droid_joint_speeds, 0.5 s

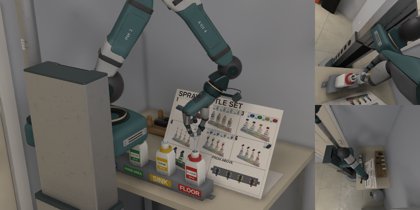R joints 46 22 125 72 170, 242 -203 225, 6 9 -99, -78 62 1, 2, tips 15 33 124, 16 56 125, 7 45 64. Torso joints 743. Base. Camera -944 -948 889, 74 56 -38, 59 -81 -4

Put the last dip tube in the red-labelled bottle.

[0.00, 0.23, 0.01, -0.24, 0.00, 1.00, 0.000, 0.000, 0.000, 0.000, 0.000, 0.000, 0.000, 0.000, 0.000, 0.000, 0.000, 0.000, 0.000]
